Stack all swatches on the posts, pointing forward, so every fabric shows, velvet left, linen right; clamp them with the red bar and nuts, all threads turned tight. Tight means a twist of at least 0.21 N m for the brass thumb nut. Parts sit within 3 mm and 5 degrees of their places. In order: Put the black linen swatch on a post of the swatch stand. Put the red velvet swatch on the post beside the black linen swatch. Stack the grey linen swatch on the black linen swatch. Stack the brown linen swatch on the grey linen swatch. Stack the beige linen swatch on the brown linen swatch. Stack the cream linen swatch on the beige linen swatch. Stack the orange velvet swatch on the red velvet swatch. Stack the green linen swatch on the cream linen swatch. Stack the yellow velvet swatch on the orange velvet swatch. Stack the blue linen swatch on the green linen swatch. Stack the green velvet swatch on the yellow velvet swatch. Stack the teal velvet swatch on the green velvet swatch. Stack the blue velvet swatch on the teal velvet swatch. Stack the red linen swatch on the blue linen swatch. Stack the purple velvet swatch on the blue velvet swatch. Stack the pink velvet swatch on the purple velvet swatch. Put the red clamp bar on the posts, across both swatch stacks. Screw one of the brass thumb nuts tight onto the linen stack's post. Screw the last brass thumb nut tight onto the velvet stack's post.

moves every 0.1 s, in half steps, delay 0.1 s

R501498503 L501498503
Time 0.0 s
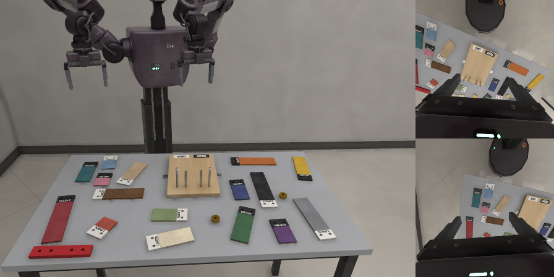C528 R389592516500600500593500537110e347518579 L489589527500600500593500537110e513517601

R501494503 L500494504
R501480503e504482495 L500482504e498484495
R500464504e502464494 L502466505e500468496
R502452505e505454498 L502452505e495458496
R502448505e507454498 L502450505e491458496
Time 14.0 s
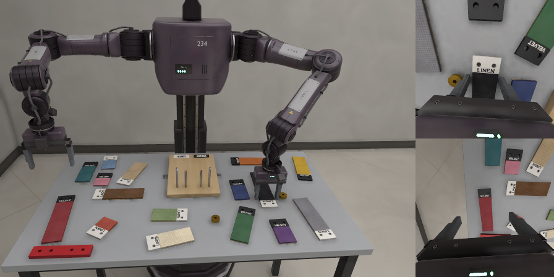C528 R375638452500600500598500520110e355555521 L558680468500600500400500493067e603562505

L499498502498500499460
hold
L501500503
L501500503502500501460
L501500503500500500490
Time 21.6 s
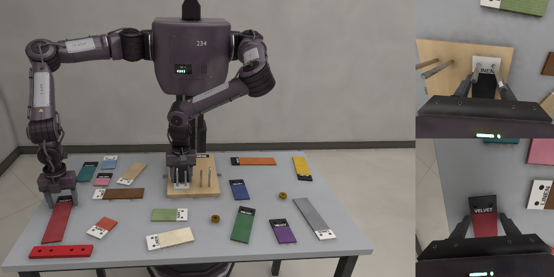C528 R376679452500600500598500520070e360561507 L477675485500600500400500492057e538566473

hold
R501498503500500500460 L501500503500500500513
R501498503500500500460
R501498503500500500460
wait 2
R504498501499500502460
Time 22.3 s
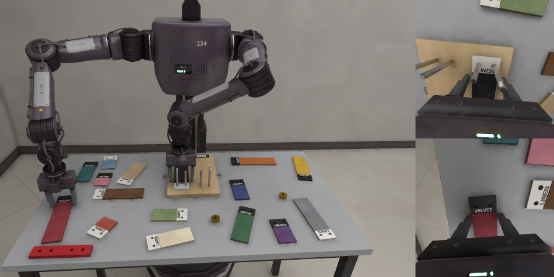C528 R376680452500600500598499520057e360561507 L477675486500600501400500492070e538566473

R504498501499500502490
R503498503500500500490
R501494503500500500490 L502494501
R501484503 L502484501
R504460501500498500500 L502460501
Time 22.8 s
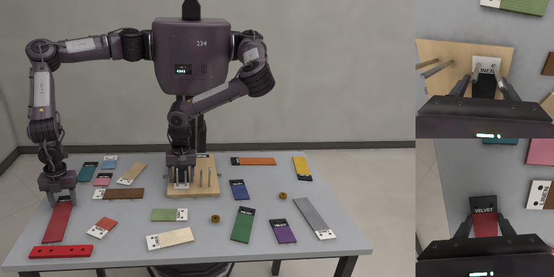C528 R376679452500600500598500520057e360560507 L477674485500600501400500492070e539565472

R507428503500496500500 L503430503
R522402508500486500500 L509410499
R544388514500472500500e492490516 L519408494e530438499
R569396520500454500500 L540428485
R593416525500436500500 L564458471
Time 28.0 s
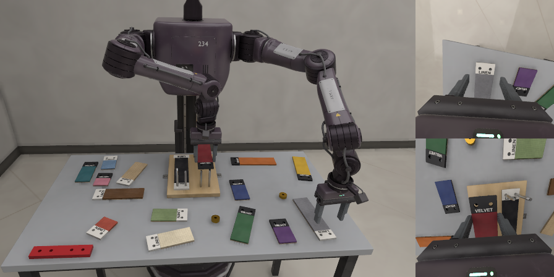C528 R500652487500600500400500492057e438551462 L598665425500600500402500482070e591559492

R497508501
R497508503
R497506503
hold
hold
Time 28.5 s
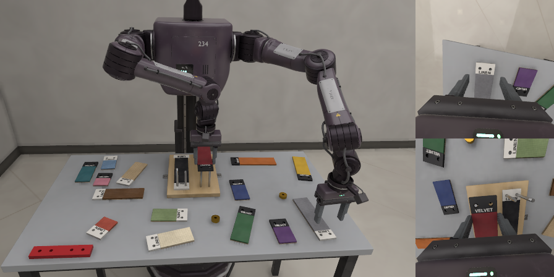C528 R499654487500600500400500492057e438552462 L598665425500600500402500482070e591559492

R499506502
R499516502
R499530504 L497504503
R497540501 L497514501
R497548501 L497530501500502500500
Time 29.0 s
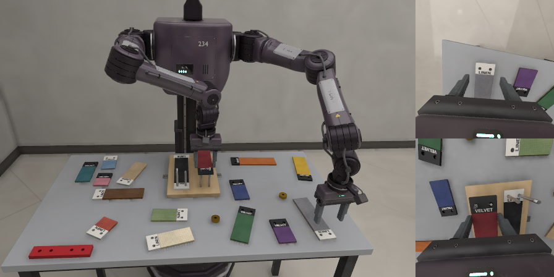C528 R500660487500600500400500492057e439557462 L598666425500600500402500482070e590561491

R497552501 L497542501
R497550501 L497548501
R497544503 L497546501
R499534502 L499534504
R499522502 L499518504
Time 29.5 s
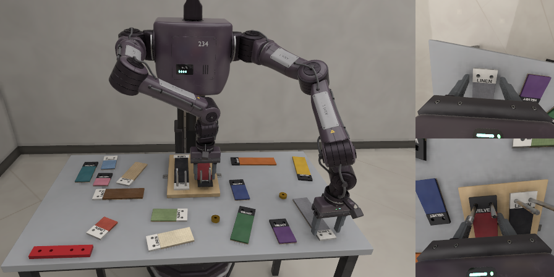C528 R500673487500600500400500492057e441565463 L598679424500600500402500483070e585569488

L499506504
R497502503
hold
hold
R497498501498498499513 L497496503500500500460
L497496503500500500460
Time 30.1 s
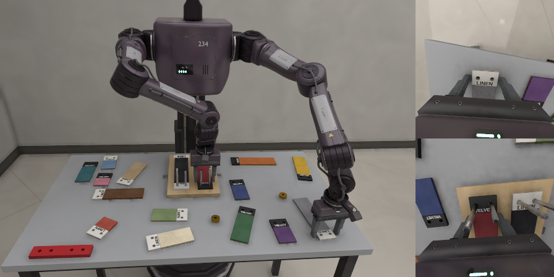C528 R500675487500600500400500491057e441565463 L598680424500600500402500483070e585570488

R497498501500500500500 L497496503501500498460
L499498504501500498460
L499498504500500500490
L498498506500500500490
R499498502 L498496506500500500490
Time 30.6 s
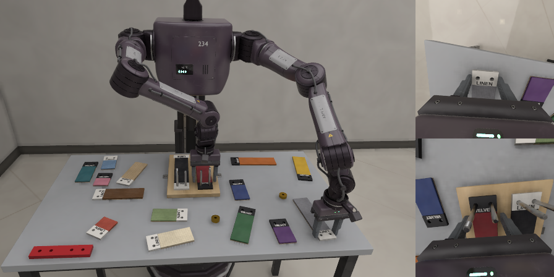C528 R499674487500600500400500491070e441565463 L598680424500600500402500483057e584570488

R499490502 L498488506
R497476501e499480497 L499474504
R493446502500502500500 L494442504
R489418502500504500500 L486412508
R471408498500512500500 L470392517
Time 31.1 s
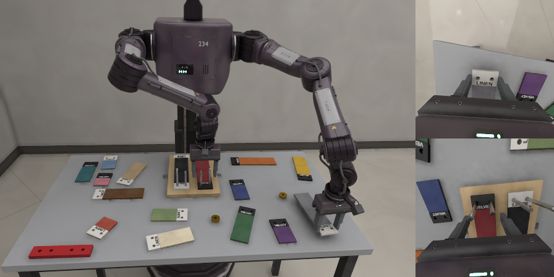C528 R499663486500600500400500493070e439558462 L597669425500600500402500483057e590562491

R451414494500522500500 L451388527
R427442490500532500500 L427404534
R405472485500542500500e404476506 L407428542502502501500
R391492482500550500500e387486515 L394460548502504501500
R387498481502552501500 L387486551e498490499
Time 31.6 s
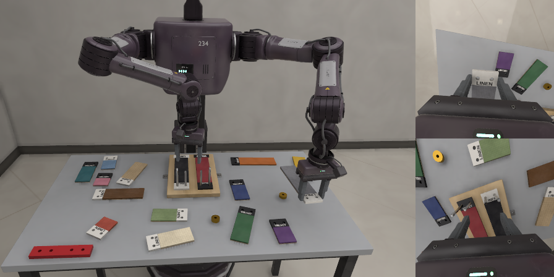C528 R478650483501600499403501526070e414549463 L577647434500600500401500484057e598550499

R386500480502552501500 L386498553500502500500
R384498480500552500500 L386498553500504500500
R384500484500552500500 L388500554
R384500484499554502500 L386498553502502501500
R385500482499554502500e400498588 L386498553
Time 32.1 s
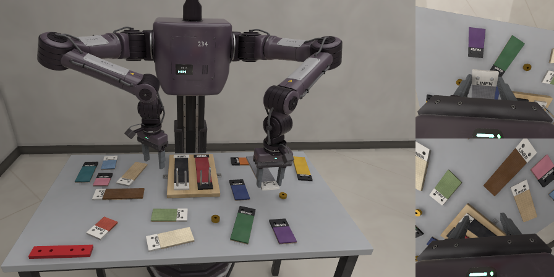C528 R447650477501600500428501569070e380550480 L546647447500600500401500486057e595550495

R386500480500552500500 L388500554502502501500
R386500480500552500500 L388500552500504500500e445502454
R387500481502552501500 L390500553500504500500e433504451
R393500483502550501500 L388498552e425490450
R403506485499546502500 L390498553502502501500e411484452
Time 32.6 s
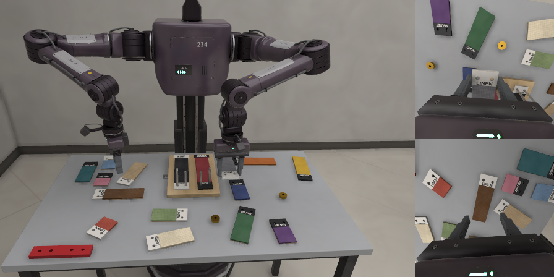C528 R413651470501600500474500597070e359553509 L511647462501600500401501489057e579550482

R423524488499536502500 L392500553500504500500
R446540490499526502500 L393500551
R470552495499514502500 L399498547501502503500e404492472
R487556499499506502500e504516484 L408498544501502503500e401486480
R497540501 L426500536e419498489
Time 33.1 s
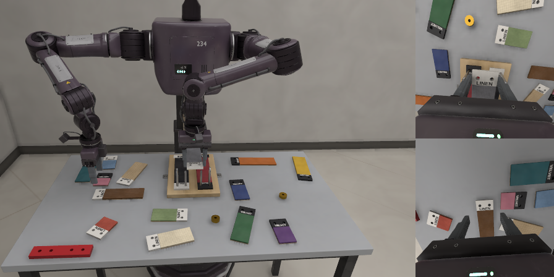C528 R402663468500600500491500600070e357557514 L483647475501600500400501491057e552548473

R501520503 L446502529
R504504500 L471506519
R503500503 L488512508500502500500
L499514504
L501512503
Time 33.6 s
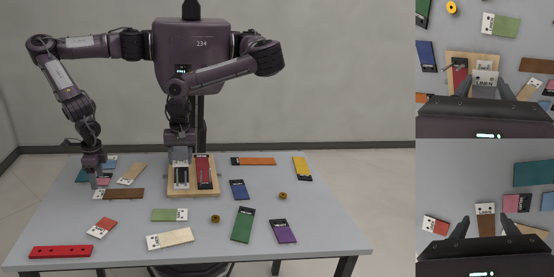C528 R402665468500600500491500600070e357558513 L477650478501600500400501492057e544550472

L501508503
L502504501
hold
hold
R504498501
hold
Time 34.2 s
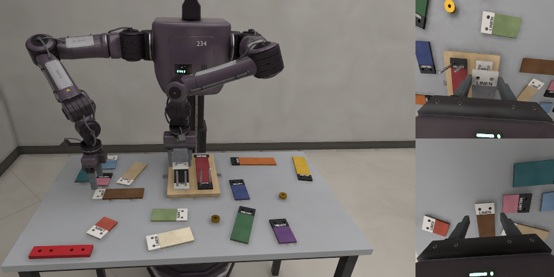C528 R402665468500600500491500600070e357558513 L477651478501600500400501492057e543551472

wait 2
R503498503 L503498503
L506498502
R504498501
R504498501
hold
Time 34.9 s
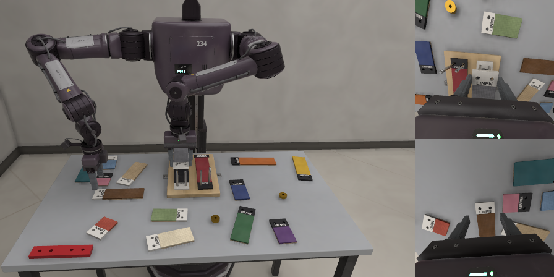C528 R403665468500600500491500600070e357558513 L478651477501600500400501492057e544551472

hold
L501500503
L503502503499500502500
L503504503
L503506503
L501508503
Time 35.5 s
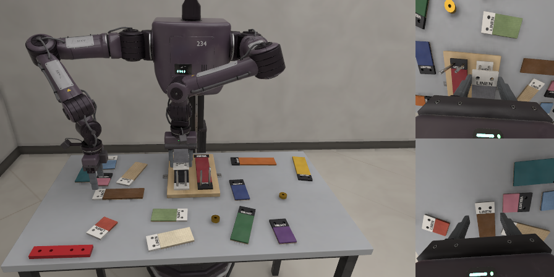C528 R403665468500600500491500600070e357558513 L478652478500600500400500492057e544552472

L501512503
L501516503
L501522503
R501504503 L503532503
R503514503500502500500 L503542503
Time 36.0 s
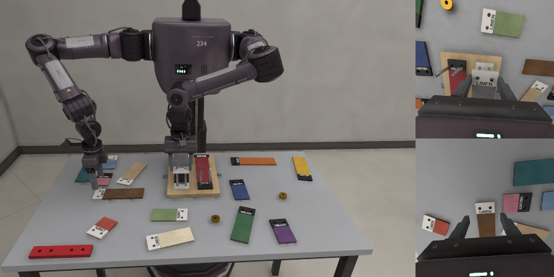C528 R403665468500600500491500600070e357558513 L478657478500600499400500492058e544555472

R503530503 L503556503
R502542501 L499550502
R502548501 L502544501
R503546503 L503538503
R503534503 L501528503
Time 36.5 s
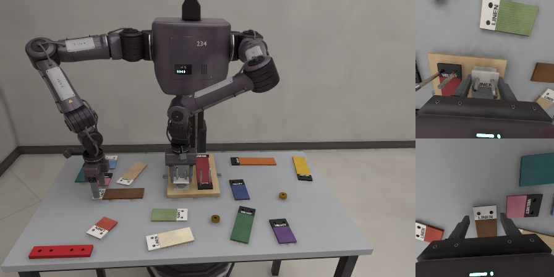C528 R403677468500600500492500600070e360561507 L478671478500600500400500492058e541563472

R501520503 L502518501
L502508501
hold
L501498503
hold
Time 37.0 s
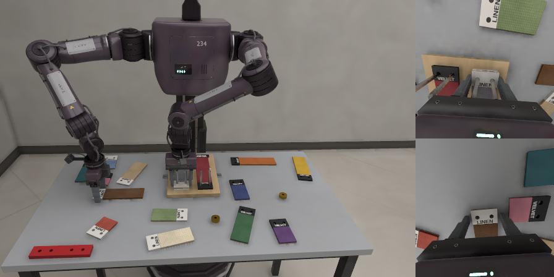C528 R403680469500600500492500600070e360562506 L478673478500600500400500492057e540565472

hold
L502500501497500501500
hold
L503500503
hold
L501500503
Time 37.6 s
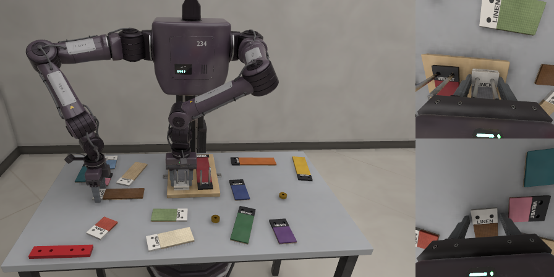C528 R403680468500600500492500600070e360562506 L478673478500600500400500492057e541565472

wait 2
R502498501500500500460 L502500501500500500513
R502498501500500500460
R501500503500500500460
hold
R503498503500500500460
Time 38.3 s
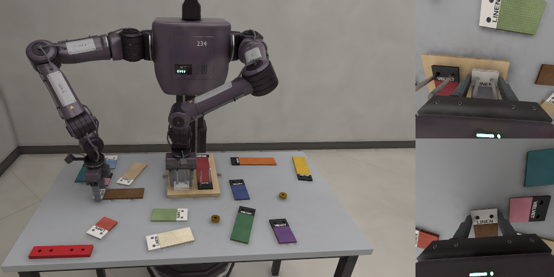C528 R403680468500600500492500600057e360562506 L478673478500600500400500492071e541565472

R503498503500500500490
R502496501500500500490 L501496503
R502488501500500500490 L501488503
R502476501 L503476503
R505446504500498500500 L503446503
R513414505500494500500 L503418503e508450497
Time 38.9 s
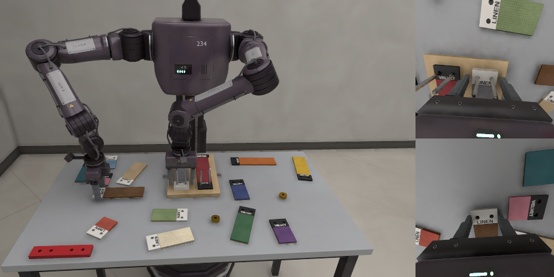C528 R403676468500600500492500600057e359560509 L478670478500600500400500492070e542561472

R529394507500484500500 L503410503
R550390508500472500500 L505420504
R575406511501456503500 L514448503
R596430511501442503500 L529476502
R611460512502434501500 L555494502
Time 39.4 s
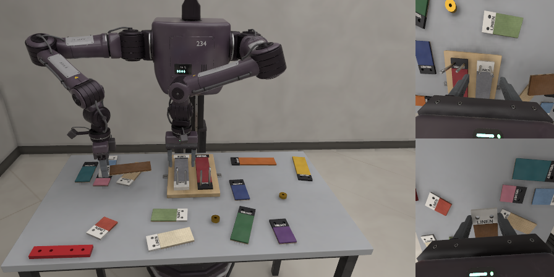C528 R416650470500600499465500594057e360556506 L480650478500600500400500492070e548551472

R620484516502430501500 L580500504
R624496517500428500500e580486385 L602500507e590486521
R621498518501428498500e596474393 L617500508e603482533
R620498517501430498500e607480404 L622498510e611484546
R618498517500430500500e614492415 L624498511e614488560
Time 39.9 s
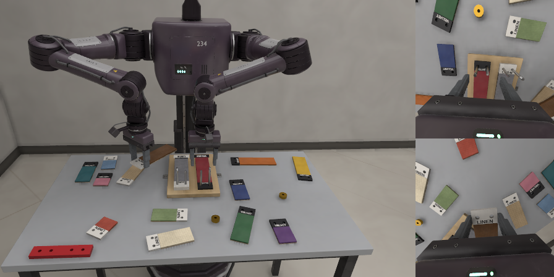C528 R448647474499600500414499552057e384551476 L505650479500600500400500492070e574547480

R614498515499434497500e618484431 L625500509e613490575
R603498515501440498500e613474449 L625500509e608494588
R580500513500452500500e591482468 L625500509e607506602
R558502511501464498500 L623500508e595524615
R532506506501478498500 L616506510
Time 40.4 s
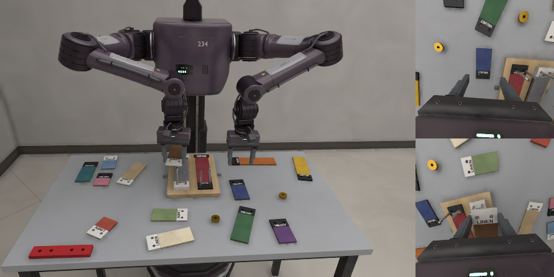C528 R475647477499600500400499499057e411547464 L540650481499600500400499492070e604548507

R512510502498490499500 L604512507e557528605
R501514503 L581518505e537526582
R497514501 L561520504
R496510500 L536514501
L515508501
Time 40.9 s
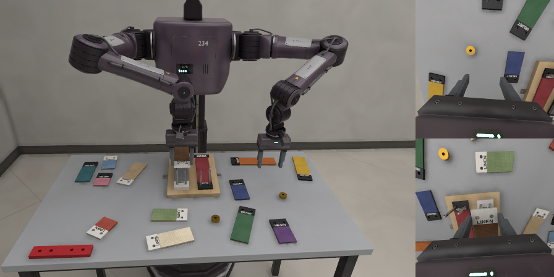C528 R478650478500600500400500492057e414549463 L563655483499600500400499492070e613554527

R497500501 L504502501
L499498502498500499500
hold
hold
hold
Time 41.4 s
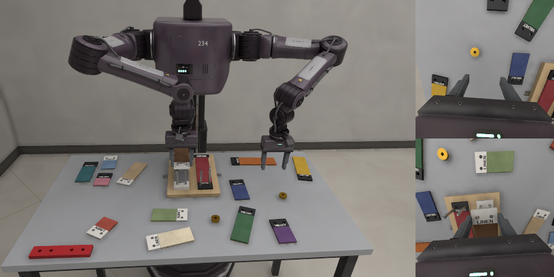C528 R478651478500600500400500492057e414549463 L564655483500600499400500492070e613554528

hold
R497500501
R496500500 L493498502
hold
hold
R497498503
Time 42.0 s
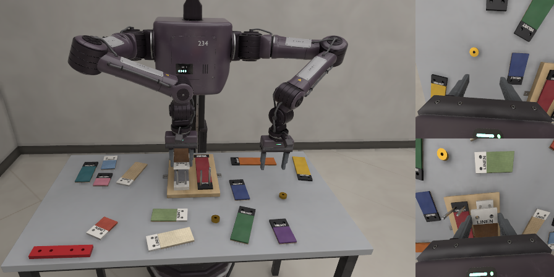C528 R478651478500600500400500492057e414549463 L564655482500600499400500492070e613554527

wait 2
R496500505503502499500
R496504505
R497506503
R497506503
R497508503
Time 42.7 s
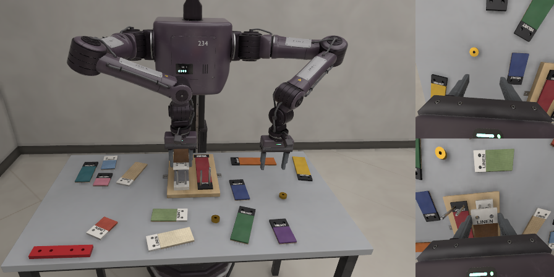C528 R478652478500600501400500493057e413550463 L564655482500600499400500492070e613554527

R497512503
R497518501
R497524501
R499532502
R499540504
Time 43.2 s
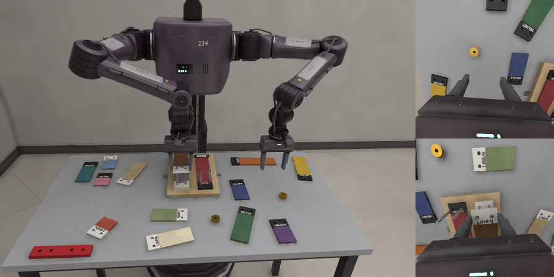C528 R477656478500600500400500493057e414553463 L564655483500600499400500492070e613554527

R497552503
R497544501
R497538501
R497532503498500499500
R497522503
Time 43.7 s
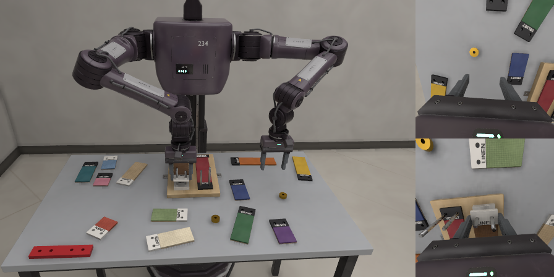C528 R478668478500600501400500492057e416561463 L564655482500600499400500492070e613554527

R497514501
hold
hold
hold
R497500501
R497500501497498501500
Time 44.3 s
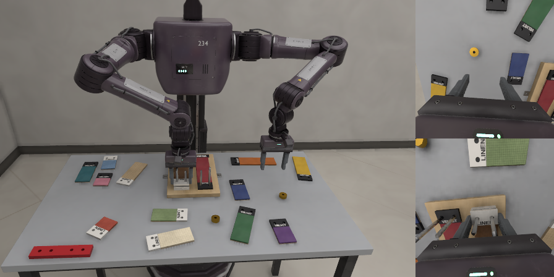C528 R477671478500600501400500492057e416562463 L564655482500600499400500492070e613554527

R497502501
hold
hold
hold
R497500501497500501513
hold
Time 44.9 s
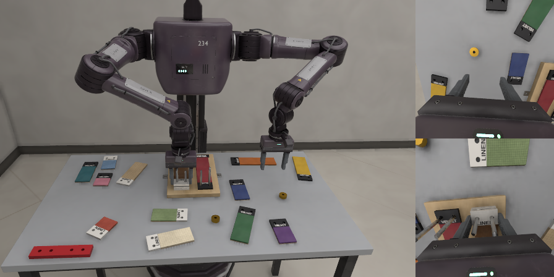C528 R477671478500600500400500492057e417563463 L564655482500600499400500492070e613554527

hold
hold
hold
hold
R499494502
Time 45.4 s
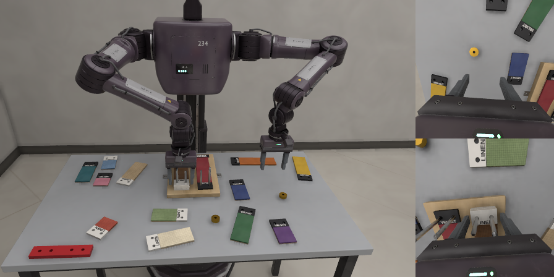C528 R477671478499600499400499492070e417563463 L564655482500600499400500492070e613554527

R499484502
R499460502
R499430502e490454498
R497416501e487444501 Le498500495
R497422503e486452503
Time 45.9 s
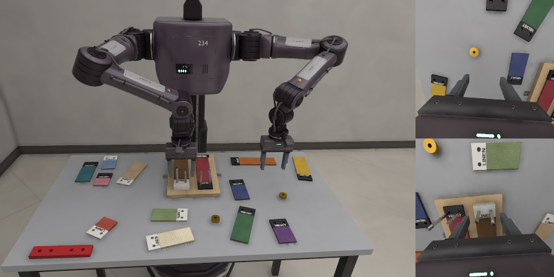C528 R478658478500600499400500492070e415554463 L564655482500600499400500492070e613554527

R492444505500502500500e485466505
R481470506500504500500
R460490510502506501500
R434498516502510501500
R411500520500516500500
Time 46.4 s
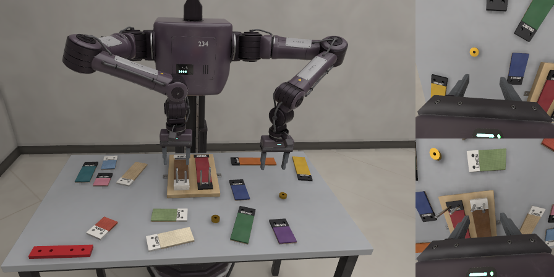C528 R469650480499600500400499497070e405549466 L564655482499600499400499492070e613554527

R393500524498520499500
R381500528500520500500
R376500528500520500500e370498596
R381500528500520500500
R390502525500520500500e390524634
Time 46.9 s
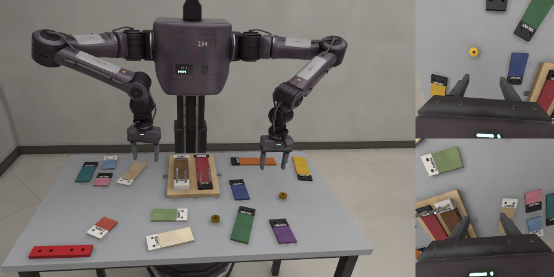C528 R438650486500600499401500516070e371550488 L563655483500600499400500492070e613554528

R406514522500518500500e413536629
R426532519500514500500e448534604
R449548511501508503500e475532561 Le498498493
R475556503499504502500e495528519
R488556504e501518498
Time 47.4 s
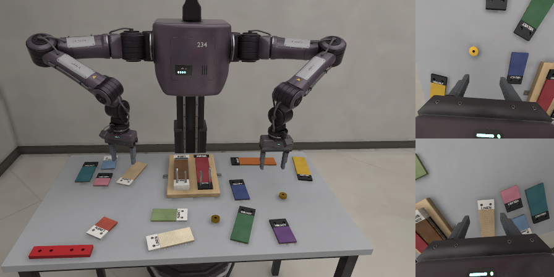C528 R421659490500600499404500526070e358558512 L563655483500600499400500492070e613553527

R495538502
R500514500
R499504502500502500500
hold
R501498503
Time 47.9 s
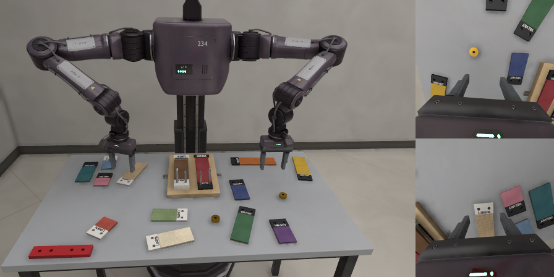C528 R420665490500600500404500527070e358560511 L563655483500600499400500492070e613554527

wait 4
R501500503
hold
hold
hold
R501506503
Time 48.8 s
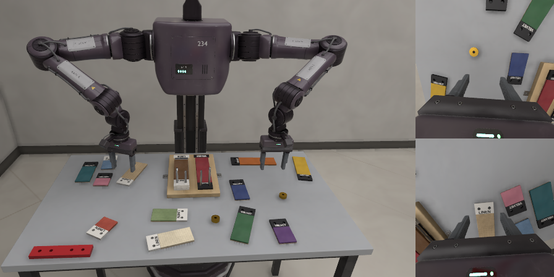C528 R421665490500600499404500527070e358560510 L563655482500600499400500492070e613554527

R503514503
R503530503
R501544503
R499552502500498500500e506522483
R499548502
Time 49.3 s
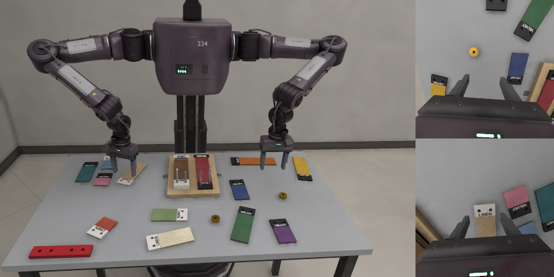C528 R421673490499600500404500527070e360564506 L563655482500600499400500492070e613554527

R499534502
R499520502
R501508503
hold
hold
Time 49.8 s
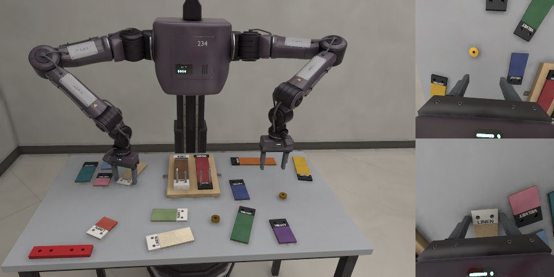C528 R421680490500600500404500526070e362566504 L563655482500600499400500492070e613554527

R499500502500500500460
R499500502500500500460
R499500502500500500460
R499498502500500500460
R499498502500500500490
R499498502500500500490
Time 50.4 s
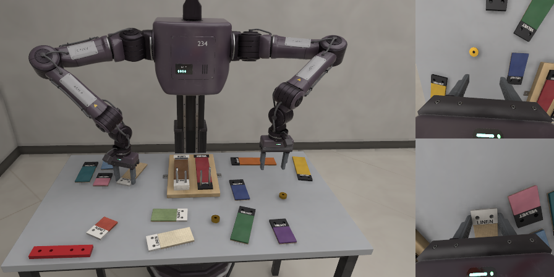C528 R421680490500600500404500526057e362566504 L563655482500600499400500492070e613554527

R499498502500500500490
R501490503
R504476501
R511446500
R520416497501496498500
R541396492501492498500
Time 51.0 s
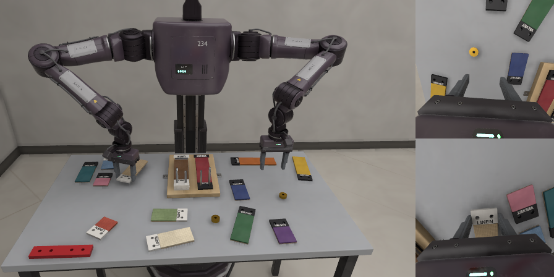C528 R423671490500600500403500526057e360563507 L563655482500600499400500492070e613554527

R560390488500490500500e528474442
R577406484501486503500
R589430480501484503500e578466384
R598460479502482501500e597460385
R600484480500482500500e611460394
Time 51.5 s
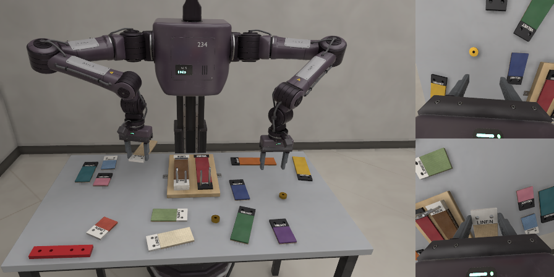C528 R442647485500600500401500514057e376554483 L563655482500600499400500492070e613554527

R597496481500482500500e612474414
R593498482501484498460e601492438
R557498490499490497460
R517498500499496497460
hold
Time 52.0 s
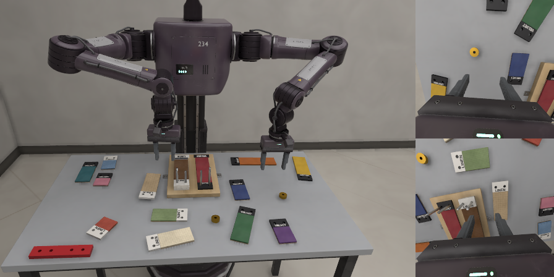C528 R464647481500600500400500501046e396551469 L564656482499600499400499492070e613554527

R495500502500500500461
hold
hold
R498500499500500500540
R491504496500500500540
